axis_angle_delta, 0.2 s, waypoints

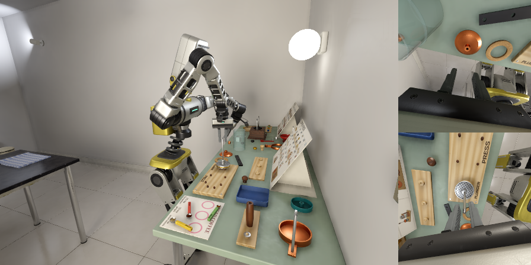R 259 33 989, 0 0 -100, -94 -35 0, 20. L 212 286 941, -45 0 -89, 1 -100 0, 37. Base. Camera 549 -974 1314, -38 89 -26, 92 38 -5

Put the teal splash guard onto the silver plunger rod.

right position: 0.0 0.0 2.3; rotation: 0.00 0.00 1.00 17.7
left position: 0.0 0.0 0.0
base: 0.0 0.0 0.0
